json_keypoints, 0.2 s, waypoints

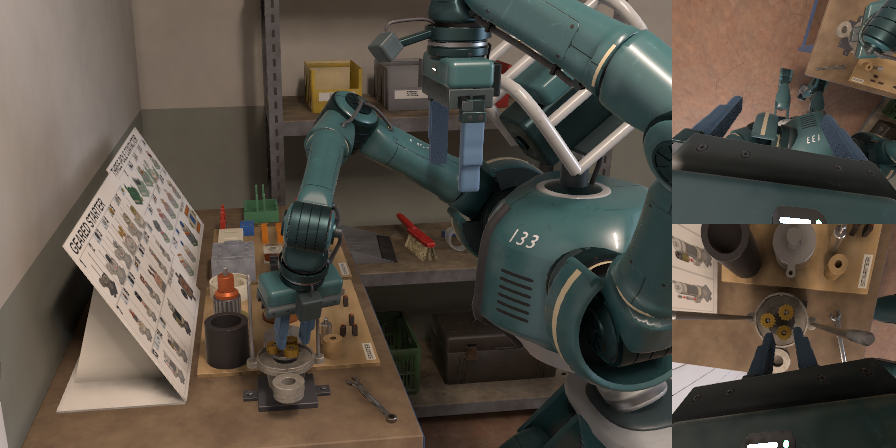R 430 -34 110, 10 -34 -93, -96 -29 0, 27. L 263 188 417, 0 0 -100, 0 -100 0, 110. Base. Camera 502 987 625, -13 -94 -32, -99 14 -1
{"right": {"points": [417.7, 7.2, 222.1, 452.3, -27.2, 109.9, 407.6, -40.9, 110.1]}, "left": {"points": [262.5, 188.0, 537.1, 262.7, 122.5, 417.4, 262.6, 252.5, 416.9]}, "base": [0.0, 0.0, 0.000]}

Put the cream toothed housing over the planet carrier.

{"right": {"points": [419.4, -4.8, 265.4, 454.1, -37.2, 152.8, 409.6, -51.5, 152.9]}, "left": {"points": [262.8, 187.8, 537.1, 262.9, 122.2, 417.4, 262.9, 252.2, 416.8]}, "base": [-0.2, -0.1, 0.000]}
